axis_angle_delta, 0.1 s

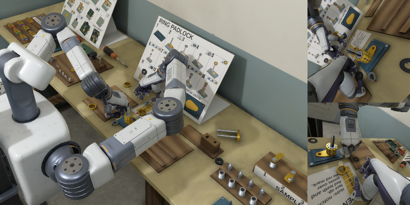R 552 42 19, -13 -9 -99, -57 82 0, 20, tips 16 23 107, 17 71 107, 6 44 74, -10 40 66, -21 40 60. L 412 67 1, -3 22 -98, -96 25 9, 14, tips 17 -25 106, 17 -66 108, 6 -43 74, -10 -40 66, -21 -39 60. Base. Camera -173 -817 952, 51 57 -64, 76 -65 1

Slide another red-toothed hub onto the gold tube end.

right thumb: 0.0 -0.1 0.0; index: 0.0 0.1 0.0; middle: 0.0 0.0 0.0; ring: 0.0 0.0 0.0; little: 0.0 0.0 0.0
left position: 0.0 0.0 0.0; gripper: 1.3; thumb: 0.0 0.1 -0.1; index: 0.0 0.1 -0.1; middle: 0.0 0.0 -0.1; ring: 0.0 0.0 0.0; little: 0.0 0.0 0.0
base: 0.0 0.0 0.0
